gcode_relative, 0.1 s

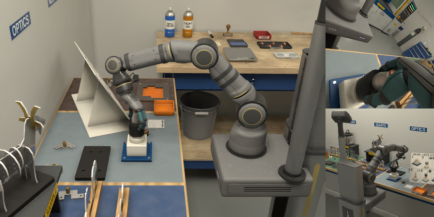R 464 -2 979, 0 0 -100, -59 81 0, 52, tips 13 6 105, 18 71 106, 3 70 106. Base. Camera 398 1151 1648, -2 -88 -47, -100 1 1

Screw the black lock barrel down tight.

G91 G1 X-0.4 Y0.2 Z-0.1 A-0.2 B0.0 C-12.9 S37.0
M100 (thumb) 0.6 6.6 -1.0
M100 (index) 0.1 -4.4 0.1
M100 (middle) 0.0 -2.2 0.0
